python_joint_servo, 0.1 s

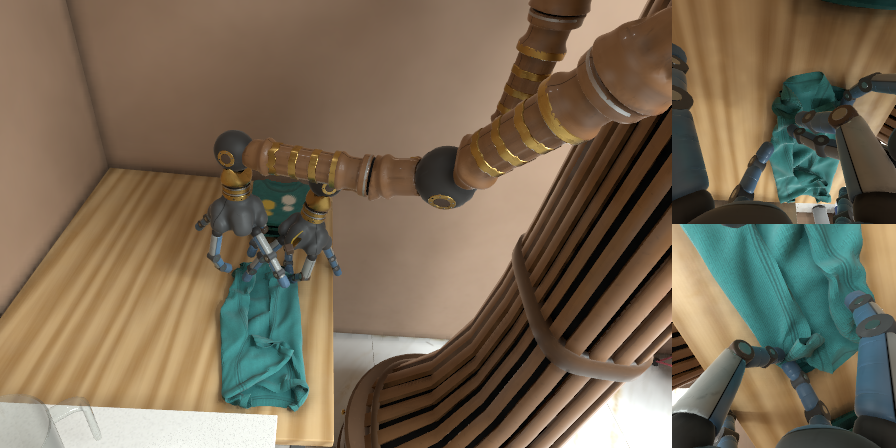R joints -24 -7 5 94 7 -72 78, 516 -68 15, 20 18 -96, 50 -86 -5, 1, tips 0 -12 174, 115 0 177, 0 9 173, -136 -1 166. L joints -59 32 57 67 -29 -88 67, 635 -28 86, -3 6 -100, -53 -84 -4, 51, tips 0 36 179, 146 0 157, 0 -35 179, -146 0 158. Torso joints 625. Camera 410 694 827, 1 -77 -63, -99 -11 12
right.servo_j([-0.427, -0.121, 0.095, 1.633, 0.118, -1.262, 1.360])
right.gripper.move(0.001)
right.move_thumb(0.000, -0.012, 0.174)
right.move_index(0.115, 0.000, 0.177)
right.move_middle(0.000, 0.009, 0.173)
right.move_ring(-0.136, -0.001, 0.166)
left.servo_j([-1.037, 0.555, 0.987, 1.166, -0.513, -1.540, 1.171])
left.gripper.move(0.051)
left.move_thumb(0.000, 0.036, 0.179)
left.move_index(0.146, 0.000, 0.157)
left.move_middle(0.000, -0.035, 0.179)
left.move_ring(-0.146, 0.000, 0.158)
torso.move(0.625)

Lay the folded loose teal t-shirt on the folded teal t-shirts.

right.servo_j([-0.427, -0.121, 0.095, 1.628, 0.119, -1.249, 1.357])
right.gripper.move(0.000)
right.move_thumb(0.000, -0.007, 0.172)
right.move_index(0.116, 0.000, 0.177)
right.move_middle(0.000, 0.002, 0.169)
right.move_ring(-0.129, 0.000, 0.171)
left.servo_j([-1.026, 0.554, 0.983, 1.125, -0.510, -1.500, 1.182])
left.gripper.move(0.052)
